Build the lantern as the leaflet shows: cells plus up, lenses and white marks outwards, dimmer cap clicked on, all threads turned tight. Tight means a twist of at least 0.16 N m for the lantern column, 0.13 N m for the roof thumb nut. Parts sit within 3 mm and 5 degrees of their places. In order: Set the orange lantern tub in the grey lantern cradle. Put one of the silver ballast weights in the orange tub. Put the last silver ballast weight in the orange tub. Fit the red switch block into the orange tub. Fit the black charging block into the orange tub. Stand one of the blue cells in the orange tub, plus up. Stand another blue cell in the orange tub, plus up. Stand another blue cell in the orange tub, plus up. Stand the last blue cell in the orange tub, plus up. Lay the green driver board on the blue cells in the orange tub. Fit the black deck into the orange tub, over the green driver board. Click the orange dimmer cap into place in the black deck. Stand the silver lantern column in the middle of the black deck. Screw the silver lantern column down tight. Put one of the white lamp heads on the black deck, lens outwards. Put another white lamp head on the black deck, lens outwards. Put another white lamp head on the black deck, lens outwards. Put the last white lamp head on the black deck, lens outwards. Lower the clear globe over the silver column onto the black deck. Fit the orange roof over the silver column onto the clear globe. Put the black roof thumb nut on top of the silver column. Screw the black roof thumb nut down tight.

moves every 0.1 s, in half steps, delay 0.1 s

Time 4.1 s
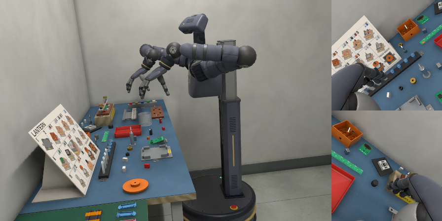C515 R454580684500600500400500498096t515488623i521606624m504606625r487607622l472604602e466528765 L483569587500600500600500502096t515512623i521394624m504394625r487393622l472396602e585532572

hold
B500500502
B500500506
B500500513
B500500519
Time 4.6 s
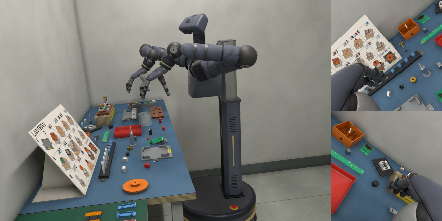C515 R454580682500600500400500496096t515488623i521606624m504606625r487607622l472604602e465528763 L485569585500600500600500503096t515512623i521394624m504394625r487393622l472396602e588532572

B500500525
L501500498 B500500531
B500500537
R501500498 B500500543
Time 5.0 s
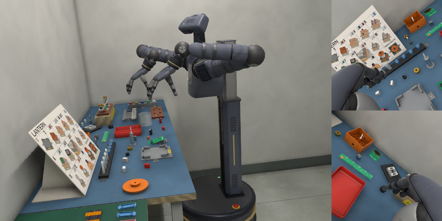C515 R456580674500600500401500489096t515488623i521606624m504606625r487607622l472604602e462528757 L494569580500600500599500511096t515512623i521394624m504394625r487393622l472396602e595532574

L503500500 B500500548
B500500553
B500500558
B500500563
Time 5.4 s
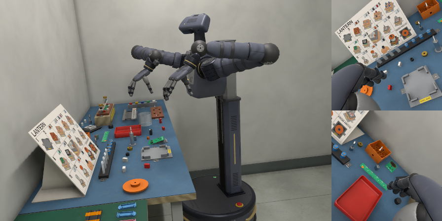C515 R462580656500600500404500472096t515488623i521606624m504606625r487607622l472604602e453528737 L516569569500600500596500528096t515512623i521394624m504394625r487393622l472396602e618532583

B500500566
B500500570
B500500574
B500500577
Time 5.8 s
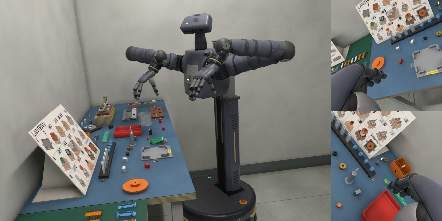C515 R472580638500600500411500455096t515488623i521606624m504606625r487607622l472604602e448528719 L540569563500600500589500545096t515512623i521394624m504394625r487393622l472396602e636532592

R501498498 L503498500 B500500579
B500500581
B500500583
B500500585
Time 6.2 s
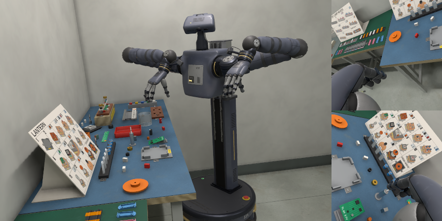C515 R492580615500600500426500432096t515488623i521606624m504606625r487607622l472604602e448528684 L578569562500600500574500567096t515512623i521394624m504394625r487393622l472396602e664532619

B500500586
B500500586
B500500585
B500500585
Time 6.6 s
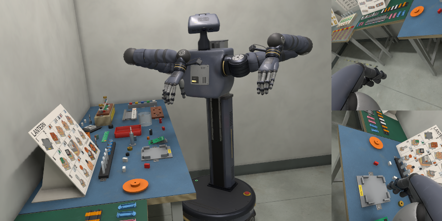C515 R516580599500600500446500416096t515488623i521606624m504606625r487607622l472604602e455528654 L613569570500600500554500584096t515512623i521394624m504394625r487393622l472396602e681532647

L499500502 B500500584
B500500583
B500500581
B500500578
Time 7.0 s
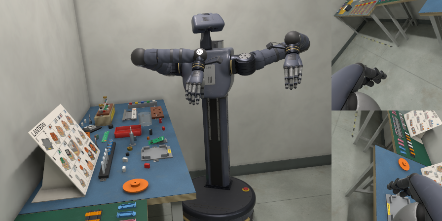C515 R542580591500600500469500405096t515488623i521606624m504606625r487607622l472604602e470528629 L643569586500600500531500595096t515512623i521394624m504394625r487393622l472396602e690532678

R499500502 B500500575
B500500572
B500500568
B500500564
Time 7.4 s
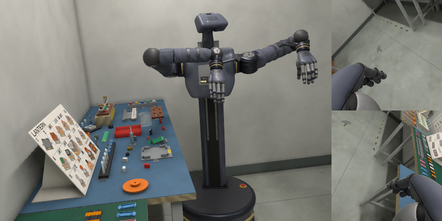C515 R566580589500600500490500400096t515488623i521606624m504606625r487607622l472604602e487528610 L666569607500600500510500599096t515512623i521394624m504394625r487393622l472396602e692532707

B500500559
L498500499 B500500555
B500500550
B500500545
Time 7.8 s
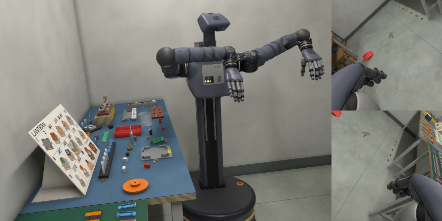C515 R585580591500600500507500400096t515488623i521606624m504606625r487607622l472604602e503528599 L680569625500600500493500600096t515512623i521394624m504394625r487393622l472396602e689532728

R497500500 B500500539
B500500533
B500500527
L498498499 B500500521
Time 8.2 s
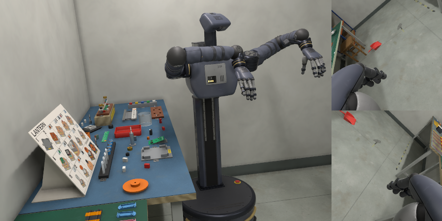C515 R595580594500600500518500402096t515488623i521606624m504606625r487607622l472604602e514528593 L687569638500600500483500598096t515512623i521394624m504394625r487393622l472396602e685532741

B500500515
R498500499 L497500497 B500500509
B501500503
L498500499 B508500500
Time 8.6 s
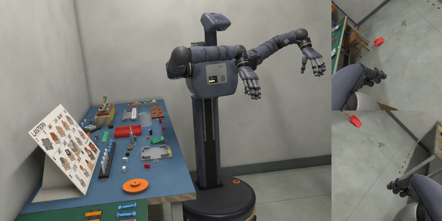C515 R599580595500600500521500402096t515488623i521606624m504606625r487607622l472604602e517528591 L689569641500600500480500598096t515512623i521394624m504394625r487393622l472396602e684532744

B519500499
B531500500
B541500500
B550500500
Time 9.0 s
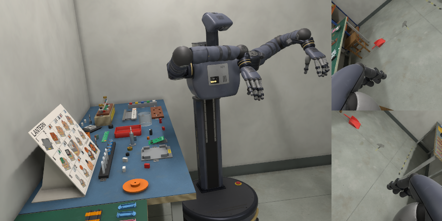C515 R601580583500600500521500402096t515488623i521606624m504606625r487607622l472604602e520528579 L691569630500600500480500598096t515512623i521394624m504394625r487393622l472396602e687532732

B557500499
B562500500
B565500500
B565500500
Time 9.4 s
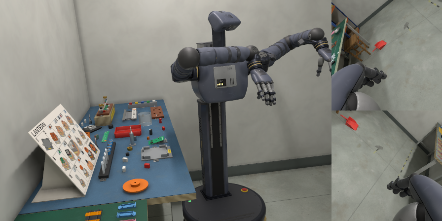C515 R606580557500600500521500402096t515488623i521606624m504606625r487607622l472604602e525528554 L697569603500600500480500598096t515512623i521394624m504394625r487393622l472396602e692532706

B563500499
B559500500
B553500500
B544500500
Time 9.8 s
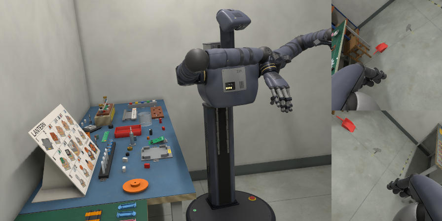C515 R612580531500600500520500402096t515488623i521606624m504606625r487607622l472604602e530528529 L702569578500600500480500598096t515512623i521394624m504394625r487393622l472396602e697532681

B534500500
B523500500
B512500500
B503500496
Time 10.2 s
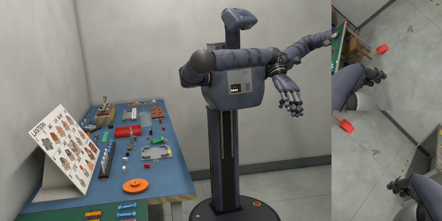C515 R614580520500600500520500402096t515488623i521606624m504606625r487607622l472604602e532528518 L704569567500600500480500598096t515512623i521394624m504394625r487393622l472396602e700532670

B499500488
B499500477
R497500497 B500500465
L498500493 B500500455
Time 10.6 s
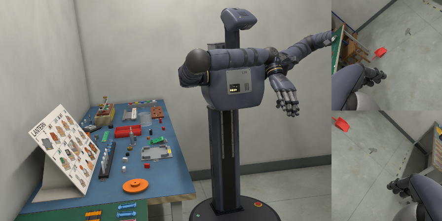C515 R607580519500600500514500401096t515488623i521606624m504606625r487607622l472604602e525528521 L700569560500600500486500599096t515512623i521394624m504394625r487393622l472396602e702532663

B500500446
B500500439
B500500432
R497500500 L498500499 B500500427
